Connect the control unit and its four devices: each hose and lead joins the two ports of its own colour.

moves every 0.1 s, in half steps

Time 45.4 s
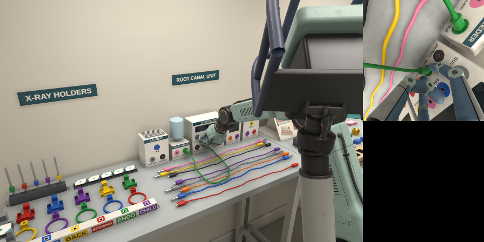C522 R530632499471579554463439570031t500528599i519510647m482510647e588555393

R522474487500508500500t500500501
R540468485500522500500
R555468490500534500500t500500502
R570472494500544498500t500500502
R582480498500550498500t500500502
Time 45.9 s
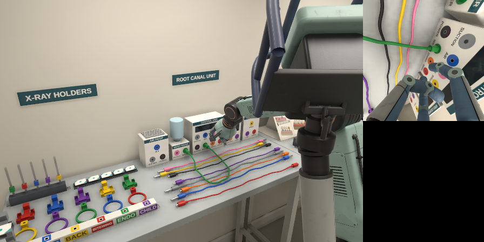C522 R544624496487579559483439578031t500528601i519510647m482510647e592552386

R586486501500554500500
R589488503500554500500
R588492507500552498500
R588496509500552498500
R588500509500554498500
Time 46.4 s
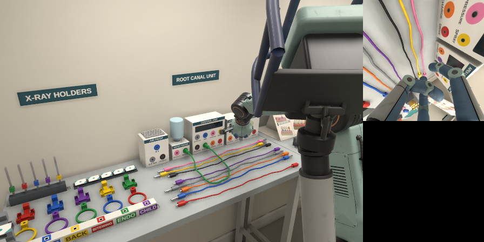C522 R569622497516580558522440577031t500528602i519510647m482510647e594551383

R589502511500554498500
R587504513500552498500
R587506513500552500500
R587510513500552500500
R585512514500552500500
